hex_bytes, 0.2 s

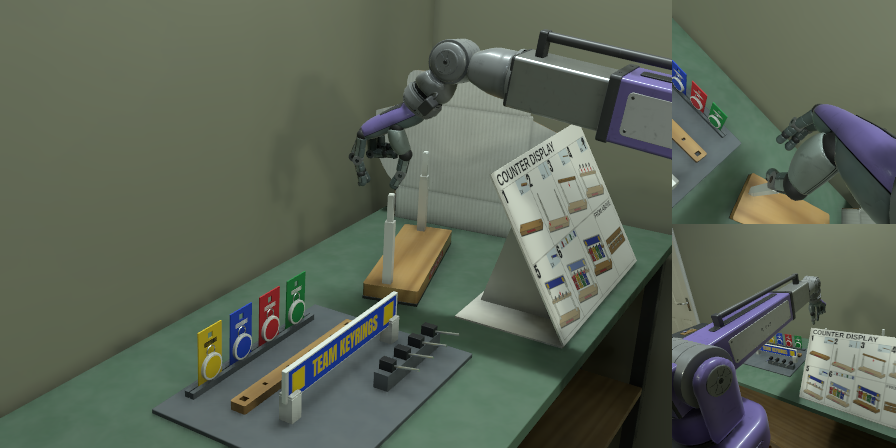R 79 458 1384, 0 100 0, -93 0 38, 36, tips 15 22 122, 24 73 123, 6 73 123, -9 31 78, -18 32 70. Base. Camera 697, 1 36 93, 100 -2 0

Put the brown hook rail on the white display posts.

A2184688B8067F98849CA800800800800800800800800800800800800800800800800800800
